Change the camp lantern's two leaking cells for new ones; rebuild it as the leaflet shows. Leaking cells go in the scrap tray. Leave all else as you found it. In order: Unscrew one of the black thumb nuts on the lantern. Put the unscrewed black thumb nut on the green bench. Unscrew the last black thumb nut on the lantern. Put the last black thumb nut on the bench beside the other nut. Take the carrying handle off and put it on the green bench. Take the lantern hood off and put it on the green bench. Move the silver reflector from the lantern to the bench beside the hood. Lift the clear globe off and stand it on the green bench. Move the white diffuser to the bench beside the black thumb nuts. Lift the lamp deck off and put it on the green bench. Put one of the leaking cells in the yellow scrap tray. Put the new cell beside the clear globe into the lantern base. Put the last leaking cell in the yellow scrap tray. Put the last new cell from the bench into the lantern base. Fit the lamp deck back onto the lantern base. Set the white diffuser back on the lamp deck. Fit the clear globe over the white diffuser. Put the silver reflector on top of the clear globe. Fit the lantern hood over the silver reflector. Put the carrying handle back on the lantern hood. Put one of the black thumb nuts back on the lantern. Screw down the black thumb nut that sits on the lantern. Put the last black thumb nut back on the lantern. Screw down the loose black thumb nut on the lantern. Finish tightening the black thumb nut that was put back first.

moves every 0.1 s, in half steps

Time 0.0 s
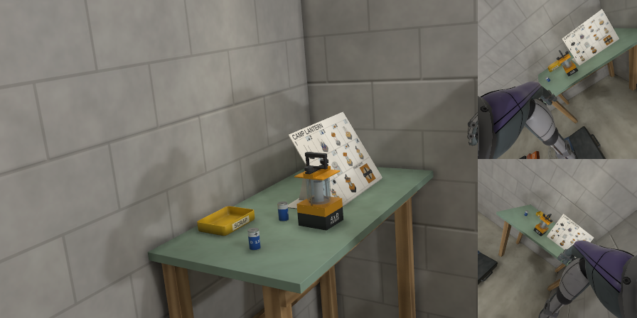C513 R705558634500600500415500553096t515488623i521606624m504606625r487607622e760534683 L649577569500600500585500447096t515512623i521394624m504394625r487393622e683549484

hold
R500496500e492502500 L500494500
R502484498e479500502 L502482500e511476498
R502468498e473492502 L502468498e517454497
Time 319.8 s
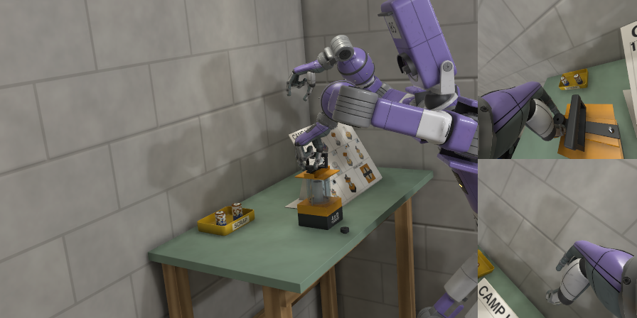C513 R547562745468594512411466531028t516517624i515577626m506544574r490540566e626576770 L545608667500600500600500493010t515470624i515436625m506455563r490457556e569554589

L500502502500602500500i503516495e504536415
L500500500500602498500
L500500500500600498500i502515495
L500500502500598500500e502542464
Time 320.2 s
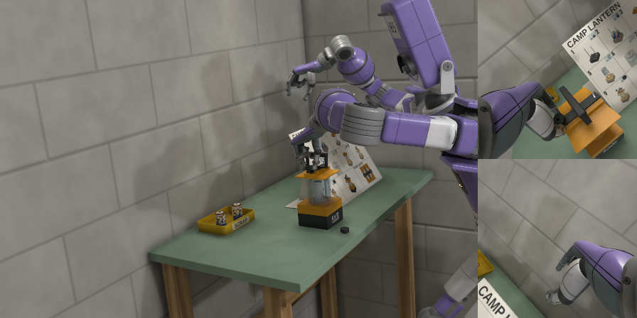C513 R547562746468594512412466532028t516517624i515577626m506544574r490540566e626576770 L545608667500600499568499426010t515471624i515436625m506455563r490457556e570562574

L500500502502588500500t501486496
L500500502502572500500t501489497i502512497
L500500500500546500500t500495499i500504499
Lt499500500i500499500
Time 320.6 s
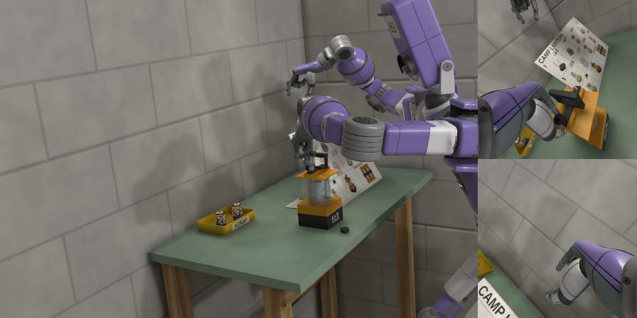C513 R547562746468594512412466532028t516517624i515577626m506544574r490540566e626576770 L545608667500600500522500402011t515472625i515436625m506455563r490457556e569570572

L500500500500480500500t500501500i500499500
L500500500500448500500t500501500i500498500e507466495
L500500500500424500500t500501500i500498500
L500500500500408500500t500505500i500495500m500500501r500501501
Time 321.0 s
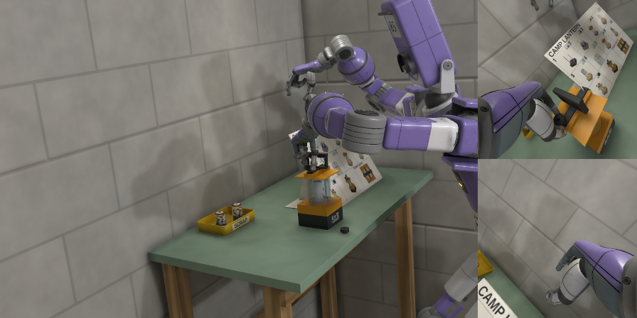C513 R547562746468594512412466532028t516517624i515577626m506544574r490540566e626576770 L545608667500600500552500415015t515474625i515433626m506455563r490457556e570564572

L500502500500402500500m500501505r500502505e502448539
L498500500500400502500m500502507r500503506
L498498500500398502500m500502508r500502506
L498498500500398502500t500499500m500500506r500501505
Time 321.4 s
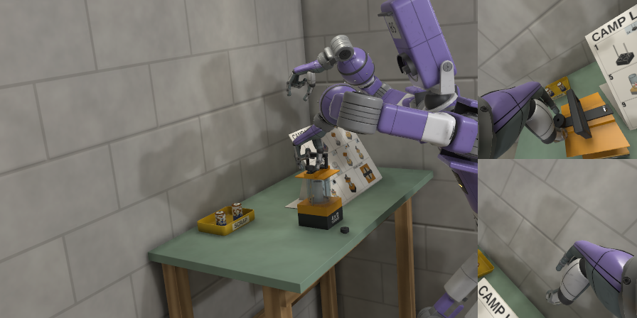C513 R547562746468594512411466532028t516517624i515577626m506544574r490540566e626576770 L545608667500600501596500473020t515478625i515429626m506457570r490460562e570555583

L500500500498408502500m500500502e500474588
L500498500498424502500t500497500i500502500m500499502r500500502
L500498500498452500500t500492500i500508500m500500502
Lt500488500i500513500r500500501
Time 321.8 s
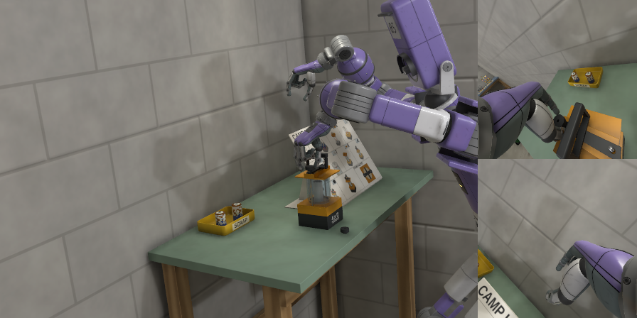C513 R547562746468594512412466532028t516517624i515577626m506544574r490540566e625576770 L545607667500600500596500528015t515474625i515431626m506457574r490460565e570551598

L500502498498518500500t500497499i500503499
L500502498500550500500t501494498i501503498m500500498r500500499e499504455
L500502500500574500500t501488496i502508496m500500497r500500497
L498500500500594500500t500487496i502511496m500500497e501522416
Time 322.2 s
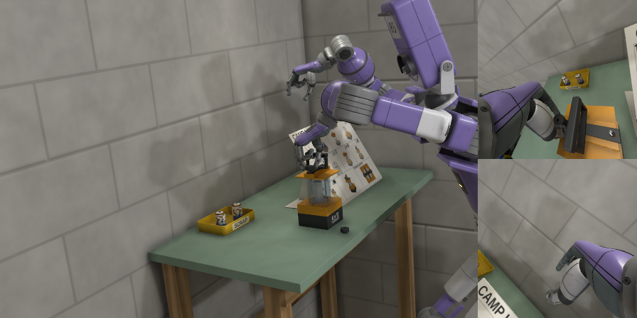C513 R547562746468594512412466532028t516517624i515577626m506544574r490540566e626576770 L545608667500600500600500497010t516472624i516436625m506457572r490460565e570553590

L498500500500602500500t500486496i502512497m500500497r500500497
L500500500500606500500t499486496m500500497r500500497
L500500500500602500500m500500497r500500497e505540436
L498500500502600500500m500500497r500500497
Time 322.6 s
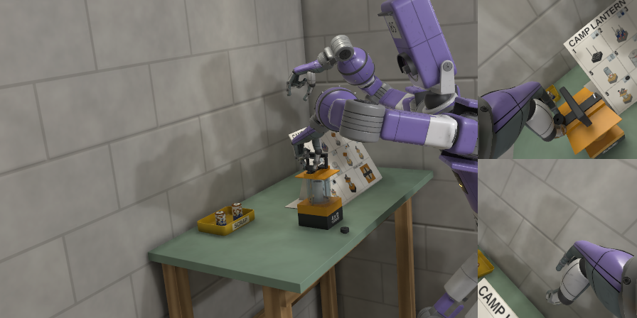C513 R547562746468594512412466532028t516517624i515577626m506544574r490540566e626576770 L545608667500600499570499429010t516471624i516436625m507456569r490460561e570560575

L498500500502590498500
L498500500502576498500t500488497i501511497m500500498r500499498
L498500500502552500500t500495499i500505499m500500499r500500499
Lt500501500i500499500m500500501r500500501
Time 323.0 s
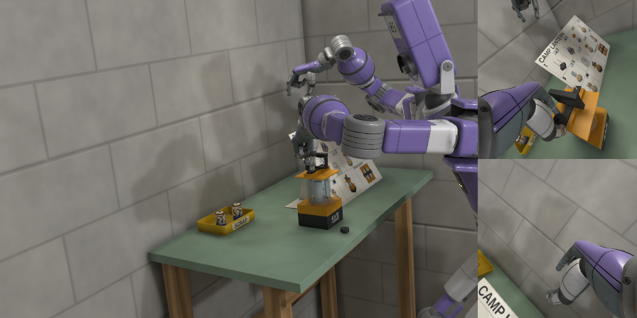C513 R547562746468594512412466532028t516517624i515577626m506544574r490540566e626576770 L545608667500600500523500403010t516471624i516436625m507456566r490459558e569568572

L498500500500488500500
L498502500500454500500t499501500i501498500e507470495
L500500500500430500500t499502500i500498500
L502500500500416500500t499503500i500497500
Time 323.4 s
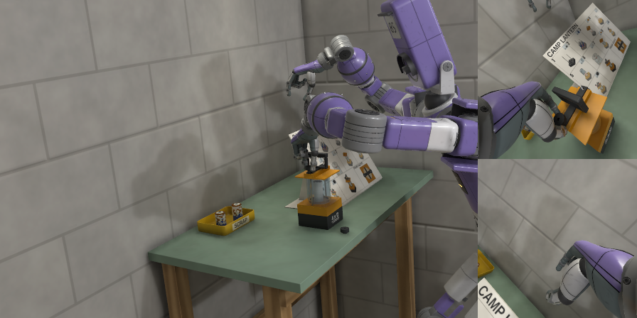C513 R547562746468594512411466532028t516517624i515577626m506544574r490540566e626576770 L545608667500600499549500413013t516473624i516433625m507456567r490460559e570563572

L502500502500406500500t500503500
L500498502502400500500m500500501r500500501e498454557
L498498500502398500500i500499500m500500504r500500504
L500500500500396500500i499498500m500500505r500500505e498460585
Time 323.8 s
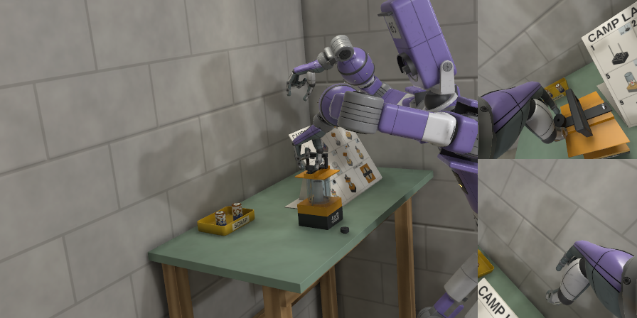C513 R547562746468594512412466532028t516517624i515577626m506544574r490540566e626576770 L545608667500600500591500459017t516476624i516431625m507456568r490460560e570554582

L500500500500404500500t499501500m500500504r500500504
L500498500498418502500m500500503r500500503
L502500500498442500500t500494500i500505500
L502500500498472500500t500488500i500511500
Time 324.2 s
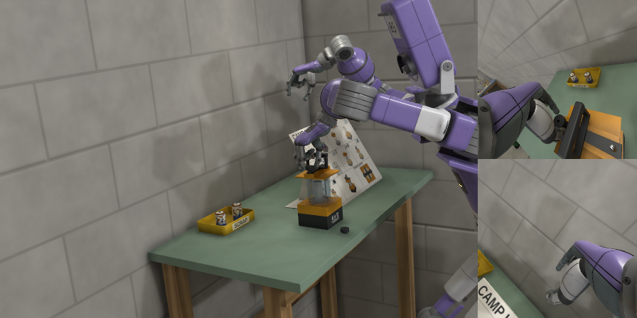C513 R547562746468594512412466532028t516517624i515577626m506544574r490540566e626576770 L545608667499600500597500526017t515475624i515430625m507457574r490460566e570550598

L500500500498506500500t500489500i501511500e503494497
L500500500500540500500t500498499i500500499e502498464
L500502498500568498500t501493497i501504498m500500498r500500498
L498504500500590498500t501488495i502510496m500500497r500500497e499522418
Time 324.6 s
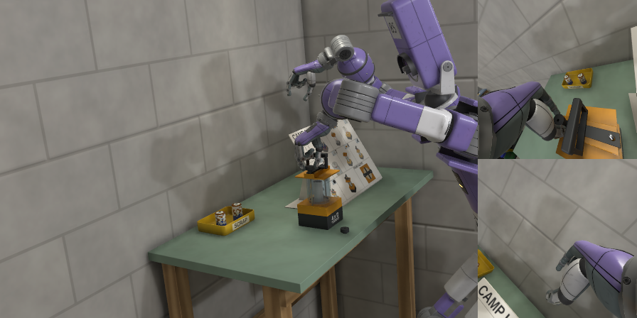C513 R547562746468594512412466532028t516517624i515577626m506544574r490540566e626576770 L545608667500600500600500503011t516472625i515435625m507457574r490460565e570551592

L498502500500602500500t500488496m500500497r500500497
L500500500500604500500t500485496i502512496m500500497r500500497
L500500500500602500500i501511497m500500497r500500497e504542433
L500500500502598500500i501512497m500500497r500500497
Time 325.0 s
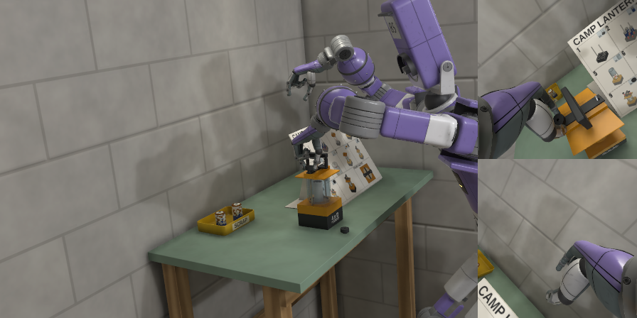C513 R547562746468594512411466532028t516517624i515577626m506544574r490540566e626576770 L545608667500600499575499434010t516471624i516436625m507456569r490460561e571558576

L500500500502594498500m500500497r500499497
L498500500502582498500m500500497r500499497
L498502500502564500500t499492498i501508498m500500499r500500499
L498502500502536500500t500499500i500501500m500500501r500501501
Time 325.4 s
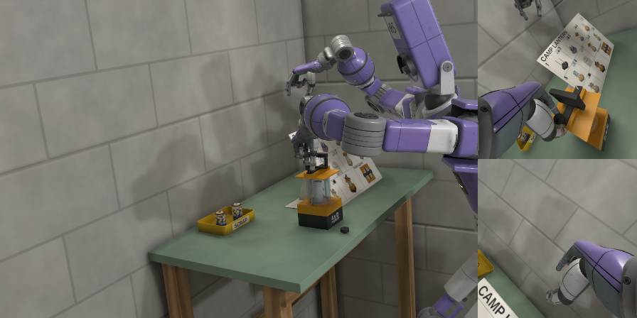C513 R547562746468594512412466532028t516517624i515577626m506544574r490540566e625576770 L545608667499600500525500403010t517471624i515436625m507456566r490459558e570568572

Lt500501500i500499500m500500502r500501502
Lt499501500i500499500
Lt499502500i500498500
Lt499502500i500498500
Lt499503500i500497500
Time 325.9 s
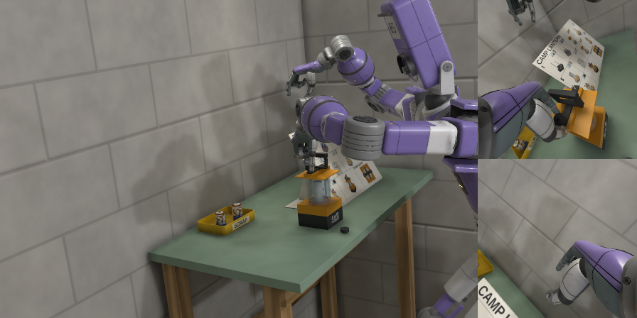C513 R547562746468594512412466532028t516517624i515577626m506544574r490540566e625576770 L545608667500600500520500402015t516474624i515432625m507456568r490460560e569569572

Lm500500502r500500502
Lt499502500i500498500m500501503r500500504
L500498500500484500500m499500504r500500504e504480499
L500498500500456500500i500499500m499500504r500500503
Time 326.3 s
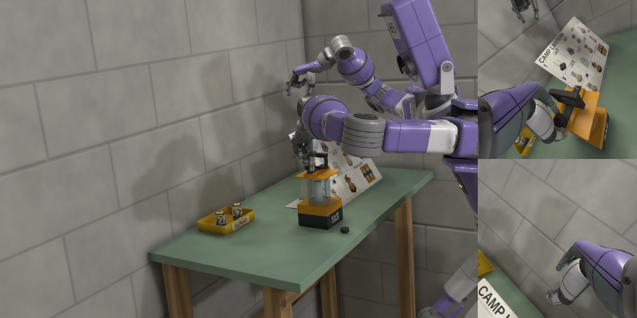C513 R547562746468594512411466532028t516517624i515577626m506544574r490540566e625576770 L545608667500600500529500404018t515476624i515430625m506457572r490460564e570567572

L502500500500432500500t500501500r500500502
L502500500500416500500r500500502
L500500500500408500500
L498500502500402500500
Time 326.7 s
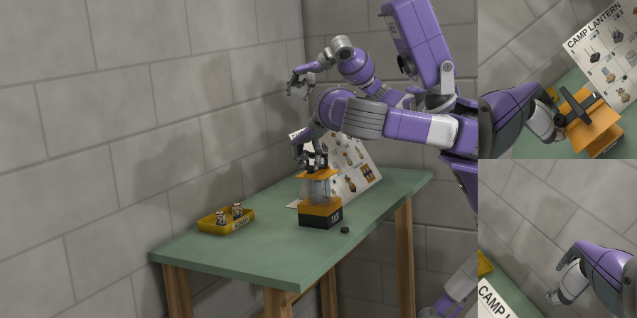C513 R547562746468594512412466532028t516517624i515577626m506544574r490540566e625576770 L545608667500600500580500440019t515477624i515429625m506457573r490460566e571558575

L500498502500396500500e498452575
L500498500500396500500
L500498500500404502500
L500498500498418502500e501480580
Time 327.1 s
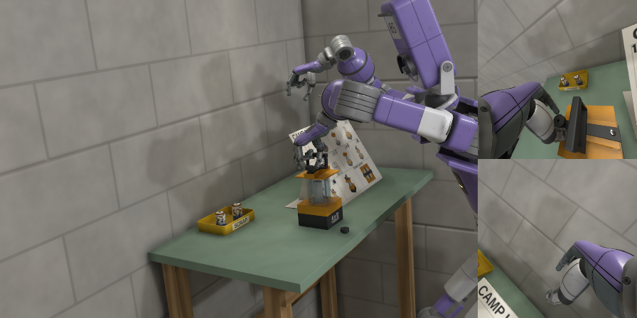C513 R547562746468594512412466532028t516517624i515577626m506544574r490540566e625576770 L545608667499600501600500509019t515477624i515429625m506457573r490460566e571550591

L500500498498442500500t500495500i500505500
L502500500498468500500t500490500i500510500
L502502500498502500500t500488500i501512500
L500500500500538500500t500499499i500501499
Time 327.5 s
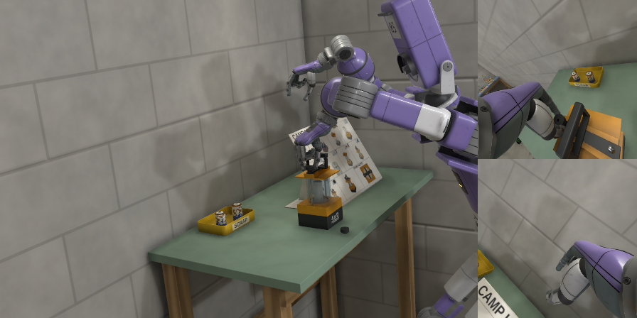C513 R547562746468594512412466532028t516517624i515577626m506544574r490540566e626576770 L545607667499600500598501522011t515472625i515436626m506457574r490460566e571549598

L498502500500566500500t501495497i501505497m500500498r500500498e499508436
L498502500500586500500t501489496i502510496m500500497r500500497
L500500500500598500500t500488497m500500497r500500497e502528413
L500500500500604498500t500486497i501510497m500500497r500500497
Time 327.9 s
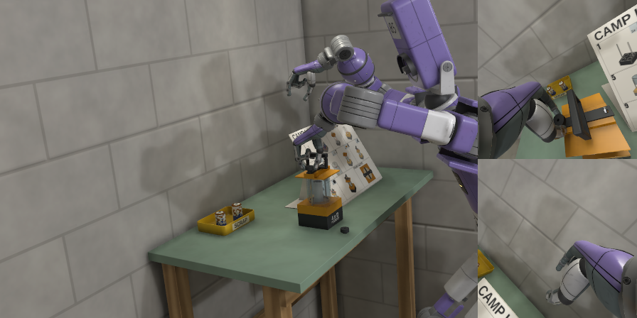C513 R547562746468594512411466532028t516517624i515577626m506544574r490540566e626576770 L545608667500600499591500458010t516472624i516436625m506457571r490460563e571553583

L500500500500602498500i501511497m500500497r500500497
L500500500502600500500m500500497r500500497e501546449
L500500500502592500500m500500497r500500497
L498500500502580500500m500500497r500499497
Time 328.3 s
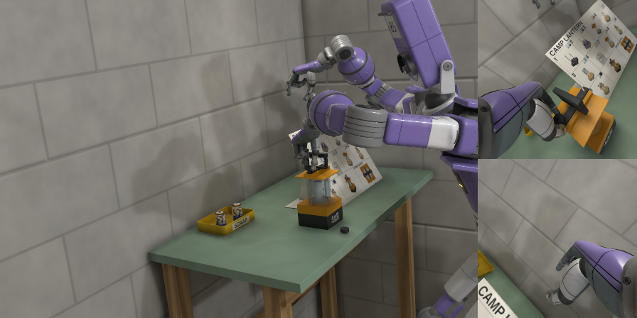C513 R547562746468594512412466532028t516517624i515577626m506544574r490540566e626576770 L545608667499600499541500409010t516471624i516436625m506457567r490460559e571562572

L498500502502564498500t500492498i501508498m500500499r500500499
L500500502500536498500t500498500i500502500m500500501r500500501
L500500502500504500500t500501500i500499500m500500502r500501502
L500500500500470500500t499501500i500499500
